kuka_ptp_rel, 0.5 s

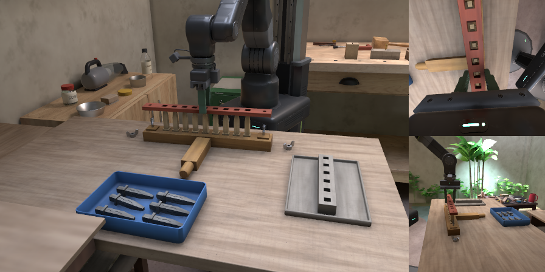R joints -17 23 107 0 51 -98, 429 43 118, 0 0 -100, -90 -43 0, 35. Torso joints 462. Base. Camera 1161 692 469, -68 -61 -41, -65 76 -4

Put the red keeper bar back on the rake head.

PTP_REL {A1 -0.08, A2 5.29, A3 2.35, A4 -0.04, A5 -7.65, A6 0.14}
GRIP(25.2)
